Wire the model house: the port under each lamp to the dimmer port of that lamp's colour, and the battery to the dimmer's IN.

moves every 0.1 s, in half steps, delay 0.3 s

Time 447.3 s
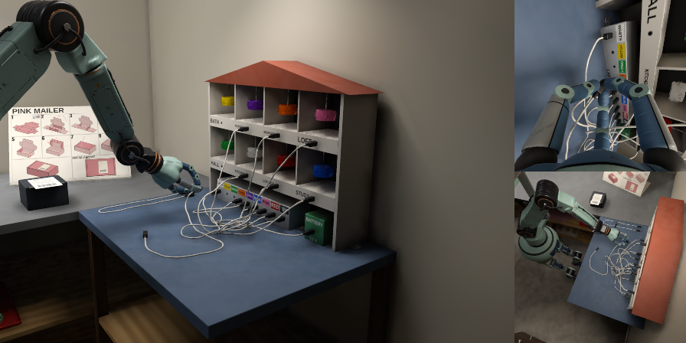C514 R457594576563561549578446467010t500491647i513508647m491511646e392485499

R559536530513526518500
R549530527509516509500
R538520523506508501500
R521510511
R507502504
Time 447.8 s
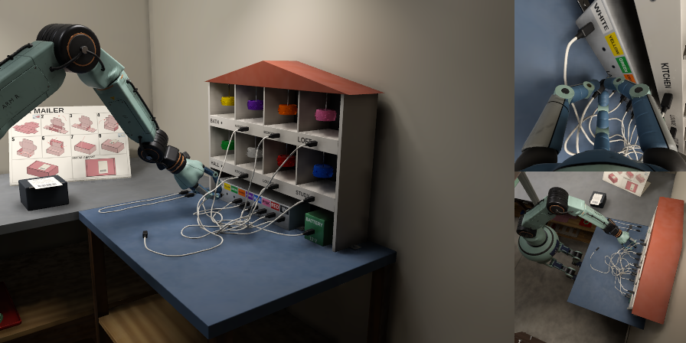C514 R469602583563567540575462446010t500491647i513508647m491511646e398497506

hold
hold
hold
R505500503501496498500
R508498507501492498500
R511500506
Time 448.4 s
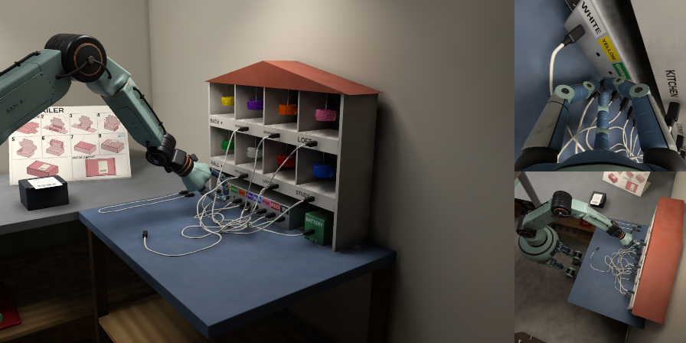C514 R472603585564566541574462445010t500491647i513508647m491511646e399500507

R509500505500496500500
R507502504500498500500
R507500504
R507500504
R507500504
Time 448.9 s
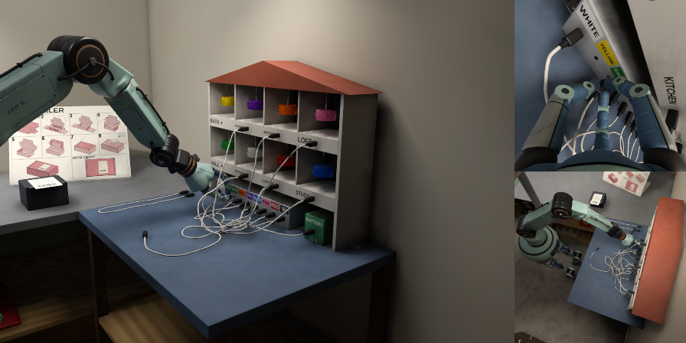C514 R474603587562565543576462448010t500491647i513508647m491511646e401501507

R508500502501494498500
R509502500501490498500
R507500504500498500500
R504500509500508500500
R502500513500516500500
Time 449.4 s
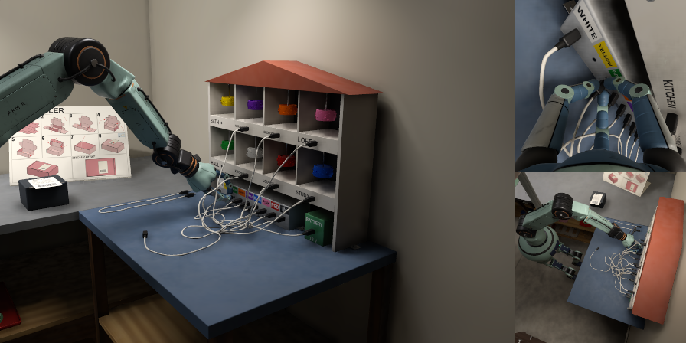C514 R475603587561565546578462450010t500490647i513508647m491510646e402502507

R503502511500518500500
R506502506500504500500
R511500501501488498500
R513500498501480498500
R513502498500482500500
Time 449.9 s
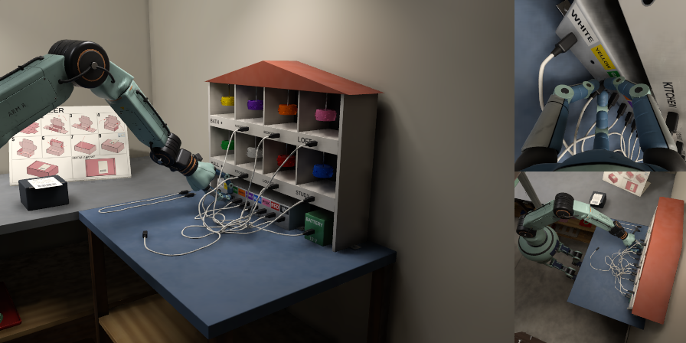C514 R475603588564565541574462445010t500490647i513508647m490510646e400503509

R512502504500496500500
R508500511500510500500
R506502510500510500500
hold
R506502506501502498500
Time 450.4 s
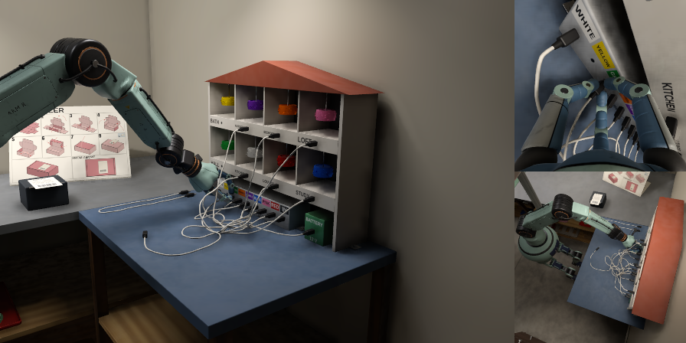C514 R476603588561566544577462449011t500489647i513508647m489508645e402503507

hold
hold
hold
R508500502
R509500500500498500500
